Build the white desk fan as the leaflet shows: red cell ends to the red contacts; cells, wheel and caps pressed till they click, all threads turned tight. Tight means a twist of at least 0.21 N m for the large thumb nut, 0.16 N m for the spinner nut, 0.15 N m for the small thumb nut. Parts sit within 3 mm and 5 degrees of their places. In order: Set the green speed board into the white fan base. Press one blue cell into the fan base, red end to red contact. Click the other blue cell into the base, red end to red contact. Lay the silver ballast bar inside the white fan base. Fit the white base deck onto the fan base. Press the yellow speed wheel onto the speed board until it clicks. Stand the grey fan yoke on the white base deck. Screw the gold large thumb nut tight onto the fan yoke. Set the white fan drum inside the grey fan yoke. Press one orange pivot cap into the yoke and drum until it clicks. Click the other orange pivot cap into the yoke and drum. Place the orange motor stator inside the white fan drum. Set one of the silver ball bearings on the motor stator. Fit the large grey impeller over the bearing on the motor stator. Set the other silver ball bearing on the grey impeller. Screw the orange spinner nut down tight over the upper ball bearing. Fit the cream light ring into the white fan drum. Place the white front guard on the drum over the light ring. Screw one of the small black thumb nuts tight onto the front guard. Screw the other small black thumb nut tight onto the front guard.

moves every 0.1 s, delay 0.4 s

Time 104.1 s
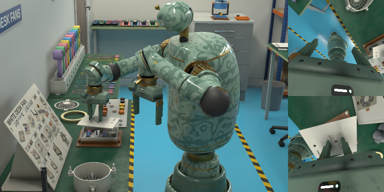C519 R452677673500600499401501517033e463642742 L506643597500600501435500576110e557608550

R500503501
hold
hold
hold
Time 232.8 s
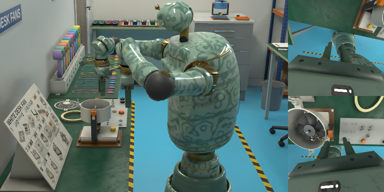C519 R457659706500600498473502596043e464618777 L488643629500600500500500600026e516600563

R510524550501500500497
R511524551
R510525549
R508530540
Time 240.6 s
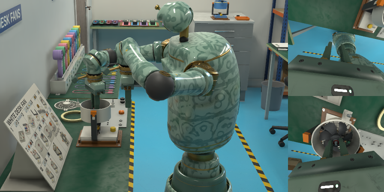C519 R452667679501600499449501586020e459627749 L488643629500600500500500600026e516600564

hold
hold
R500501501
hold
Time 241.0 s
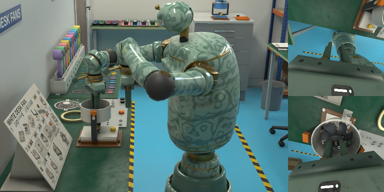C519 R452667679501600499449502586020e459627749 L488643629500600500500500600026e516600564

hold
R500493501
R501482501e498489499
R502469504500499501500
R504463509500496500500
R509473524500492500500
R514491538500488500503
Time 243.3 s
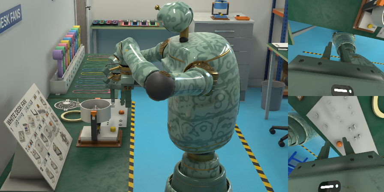C519 R473684742500600498406501535041e497642809 L488643629500600500500500600026e516600563

hold
R500499500
hold
hold
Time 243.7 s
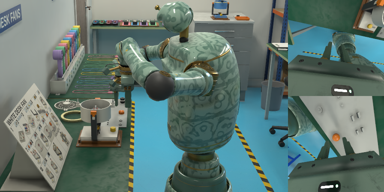C519 R476690751500600499403500525041e508637816 L488643629500600500500500600026e516600563

hold
R501506500501500499500
R501512501
R500516501
R500517501
R500516500
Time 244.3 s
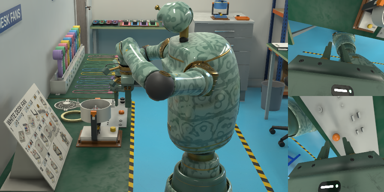C519 R476690751500600499403501525041e508637816 L488643629500600500500500600026e516600564

R500512500
R500507500
R501502500
hold
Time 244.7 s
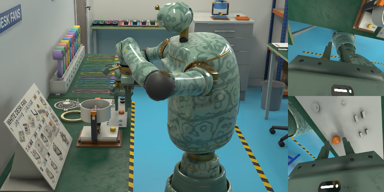C519 R476697751501600499403501525041e508640816 L488643629500600500500500600026e516600564

R501499500500500500460
R500500500500500500460
R500500500500500500460
hold
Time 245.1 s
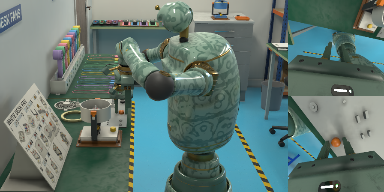C519 R476700751501600499403501525041e509642815 L488643629500600500500500600026e516600564

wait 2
R500494500
R500486500
R500474499
R499464495
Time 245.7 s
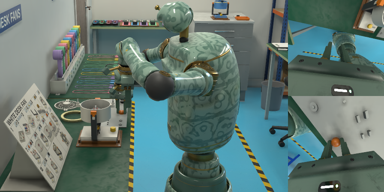C519 R476700751501600499403501525026e509641815 L488643629500600500500500600026e516600564

R495461483500497500500
R490463470500493500500
R486467459500491500500
R484470454500491500500
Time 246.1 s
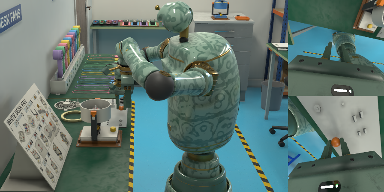C519 R476692751501600499403501525026e508639816 L488643629500600500500500600026e516600564

R484472453500490500500
R484471452500490501500e453482457
R485471453499490501500e459473458
R485471453499490500500e464470458
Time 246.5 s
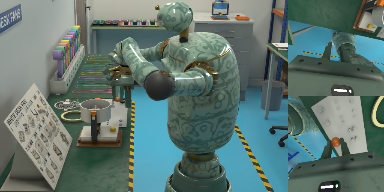C519 R472679740501600500401501517026e493640807 L488643629500600500500500600026e516600564

R485472454499490500500e470471457
R484471453499490500500e475470455
R485472453499491500500
R485472453499491501500
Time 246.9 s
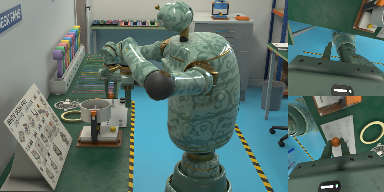C519 R465666718501600500400501501026e473633788 L488643629500600500500500600026e516600564

R485476453499490501500
R485483455499490500500e493485457
R488502464499492500500e496500466
R492522476498495501500e499519478
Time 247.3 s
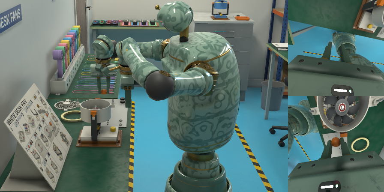C519 R458654698502600501401502487026e462620769 L488643629500600500500500600026e516600564

R495529488e500528490
R498523496499499500500
R500514500
hold
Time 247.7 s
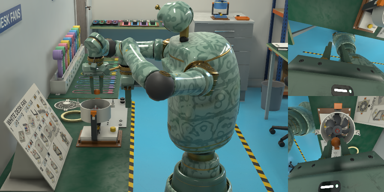C519 R453651681501600501403501475026e458615751 L488643629500600500500500600026e516600564

hold
hold
hold
hold
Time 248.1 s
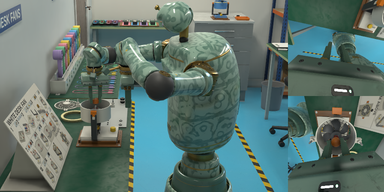C519 R452659679501600500404501473026e458623748 L488643629500600500500500600026e516600564

hold
R500504500
R500508500
R500509500
R501508500
R501506500499501501500
R501505500
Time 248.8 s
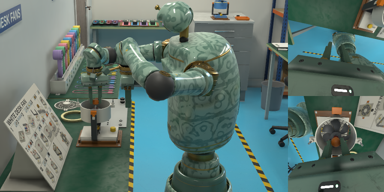C519 R452660679501600500404501473026e459624748 L488643629500600500500500600026e516600564

R500503501500500500500
hold
hold
R500501501500523500500
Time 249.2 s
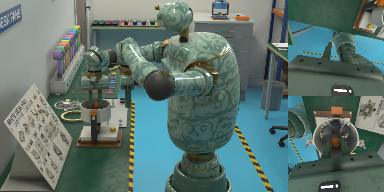C519 R452664679500600499403500474026e459627748 L488643629500600500500500600026e516600564

R500501501500546500500
R500501501500556500500
R500501501500556500500
R500501501501557500500e499482502
R499500501501557500500
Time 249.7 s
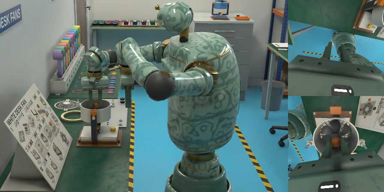C519 R452664679501600499401501485026e459626749 L488643629500600500500500600026e516600564

R499500501501557500500
R499500501501556501500
R499500501501557501500
R499500501501557501500
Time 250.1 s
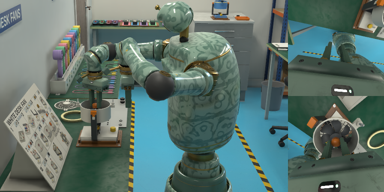C519 R452664679501600499421502562026e458618751 L488643629500600500500500600026e516600564

R499500501500556500500
R499500502500556500500
R499500502501556500500
R499500502501557500500
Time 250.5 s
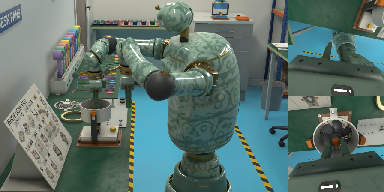C519 R452664679501600499493502600026e459610751 L488643629500600500500500600026e516600564

R499499502500556500500
R499499502500557501500
R499499502501557501500
R499499501501556500500
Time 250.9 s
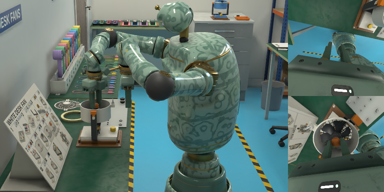C519 R452664679501600498560500580026e460601751 L488643629500600500500500600026e516600564

R499499501500557500500
R500499502500557500500
R500499502500556500500
R500499501500556500500
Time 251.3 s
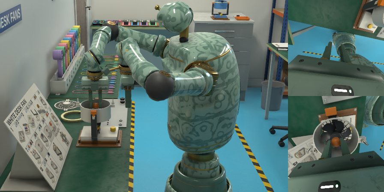C519 R452664679501600499600499510026e462593749 L488643629500600500500500600026e516600564

R500499501500557501500
R500499501500557501500e505490496
R500498501499556500500e502496499
R500498501499557500500e501498501
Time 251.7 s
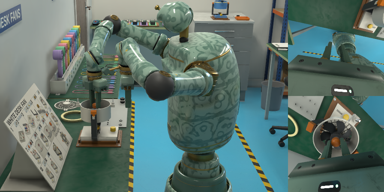C519 R452664679501600499568498426026e465584746 L488643629500600500500500600026e516600564

R500498501500557500500e501498500
R500498500500552500500
R500498500500533500500
R500498500500513501500
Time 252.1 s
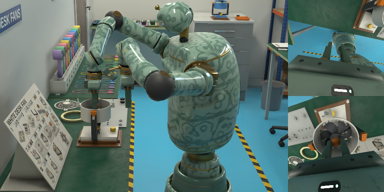C519 R452664679501600499502499400026e467579744 L488643629500600500500500600026e516600564

hold
hold
R500499500500500501510
hold
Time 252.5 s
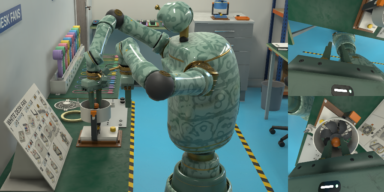C519 R452664679502600500430501429026e468577742 L488643629500600500500500600026e516600564

hold
hold
hold
hold
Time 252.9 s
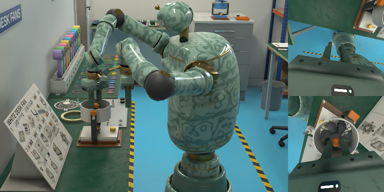C519 R452664679501600500428500431026e469577742 L488643629500600500500500600026e516600564

R501499501500498500500
R501499501500492500500
R501499500500483500500
R501500500500466500500
R500500500500452500500
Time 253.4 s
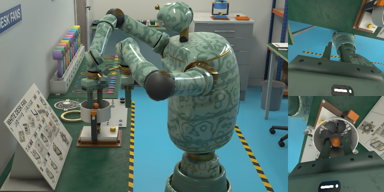C519 R452664679500600500428500431036e469577742 L488643629500600500500500600026e516600564

R500500501500445500500
R500500500501444500500
R501500500501444500500
R501500500501443500500
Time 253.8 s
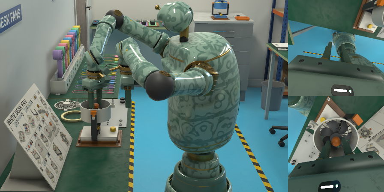C519 R452664679500600499449499414036e467579744 L488643629500600500500500600026e516600564

R501500501500444500500
R500500500500445500500
R500500500501444500500
R501500500501444500500
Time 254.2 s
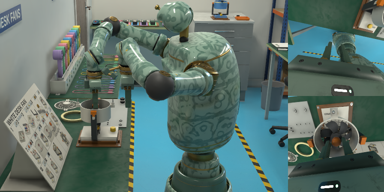C519 R452664679500600499518499402036e463589748 L488643629500600500500500600026e516600564

R501500500500444500500
R501500501500444500500
R501500501500443500500
R501500500501443500500
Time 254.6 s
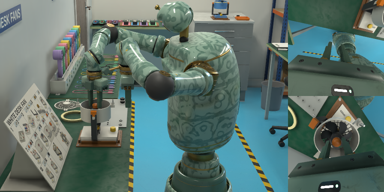C519 R451664679501600499589499455036e460598750 L488643629500600500500500600026e516600564

R500500500501443500500
R501500500500444500500
R501500500500444500500
R501500500500445500500
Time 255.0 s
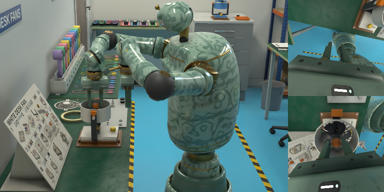C519 R452664679501600499594499535036e459606752 L488643629500600500500500600026e516600564

R501500500500444500500
R500500500500444500500e501523497
R500500500500444500500
R501500500500444500500
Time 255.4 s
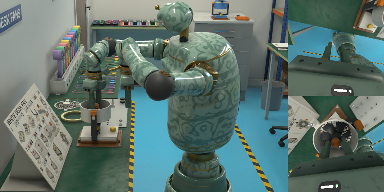C519 R452664679501600499546500589036e458614751 L488643629500600500500500600026e516600564

R501500500500444500500
R501500500500447500500
R501500500500467501500
R501500500500488501500
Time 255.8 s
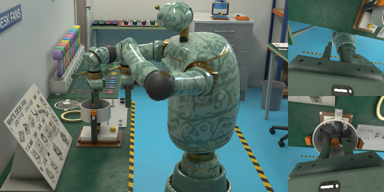C519 R451664679501600499457501590036e459623750 L488643629500600500500500600026e516600564

R500499500500498500500
R500499500500500500464
hold
R500500500
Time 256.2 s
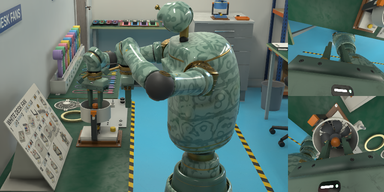C519 R452664679501600499410501543036e459629748 L488643629500600500500500600026e516600564

hold
R500500500500502500500
R500501500500508500500
R500502500500517500500e500499501
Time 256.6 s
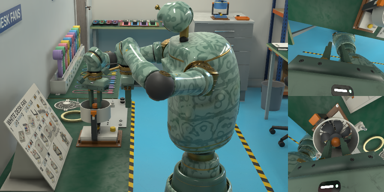C519 R452664679501600499409501541027e459630748 L488643629500600500500500600026e516600564

R500502500500534500500
R500502500500548500500
R500502501500556500500e498483506
R500501501500557500500
R500501501500557500500
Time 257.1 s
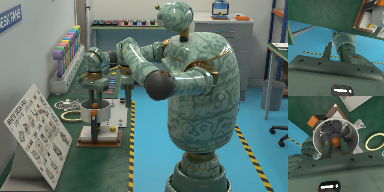C519 R452664679501600499412501548027e459629748 L488643629500600500500500600026e516600564

R500501501500557501500
R500501501500558501500e500483504
R499501501500557500500
R499501501499558500500
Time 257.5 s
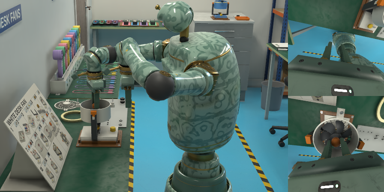C519 R452664679501600499472501596027e459621750 L488643629500600500500500600026e516600564

R499501501500557500500
R500501502500558500500
R500500502500558500500
R500500502500557500500
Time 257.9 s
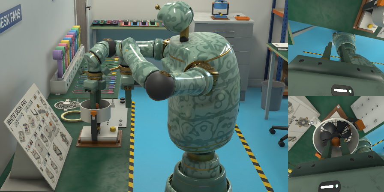C519 R452664679501600499543500590027e458613751 L488643629500600500500500600026e516600564

R500500502500557500500
R500500502500557500500
R500500502500557500500
R500500501500557500500
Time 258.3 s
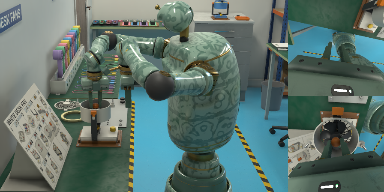C519 R452664679501600499598499519027e459605751 L488643629500600500500500600026e516600564

R501500501500558500500
R501500501500557500500
R501499501500556500500
R501499501500556500500
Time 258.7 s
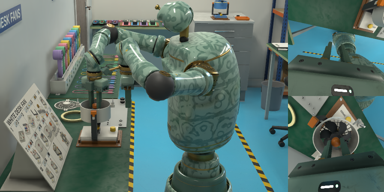C519 R452664679501600499581498442027e461596750 L488643629500600500500500600026e516600564

R501499501500557500500
R501499501500556500500
R501499500499556500500
R500499500499557500500
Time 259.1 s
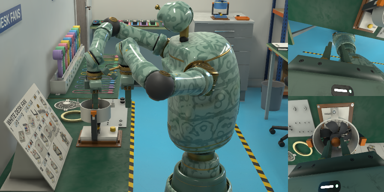C519 R452665679501600499521499402027e464587747 L488643629500600500500500600026e516600564

R500499500500553500500
R500498500500533500500
hold
hold
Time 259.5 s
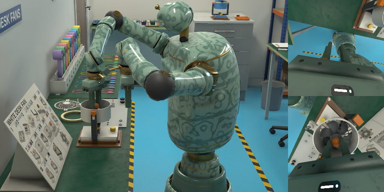C519 R452665679501600499434500425027e468578743 L488643629500600500500500600026e516600564

hold
R500499500500500501510
R500499500500500501509
hold
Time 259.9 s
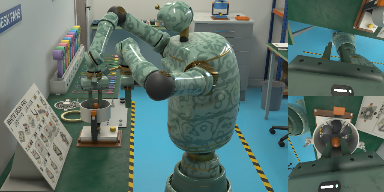C519 R452665679501600499406501466027e471573739 L488643629500600500500500600026e516600564

hold
R501499500500496500500
R501499500500488500500
R501499500500475500500
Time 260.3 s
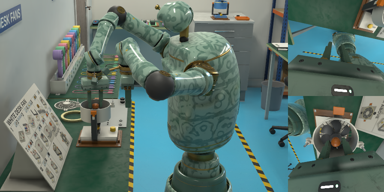C519 R452665679500600499406500466036e471573739 L488643629500600500500500600026e516600564

R501500501500459500500
R500500501501448500500
R500500501501445500500
R500500500500445500500
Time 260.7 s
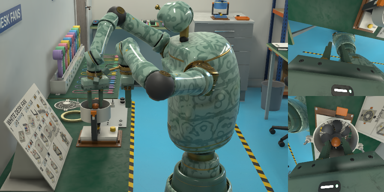C519 R452664679500600499409500459036e470574740 L488643629500600500500500600026e516600564

R501500500500445500500
R501500500501445500500
R501500500501444500500
R500500500500444500500
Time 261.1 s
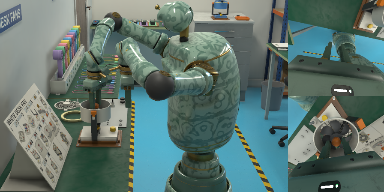C519 R452664679501600499456500410036e466582745 L488643629500600500500500600026e516600564

R500500500500445500500
R501500501501445500500
R501500500501445500500
R501500500500445500500
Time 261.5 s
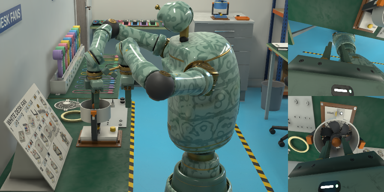C519 R452664679501600499545499410036e462591749 L488643629500600500500500600026e516600564

R501500500500444500500
R500500501500445500500
R500500500500444500500
R501500500500444500500
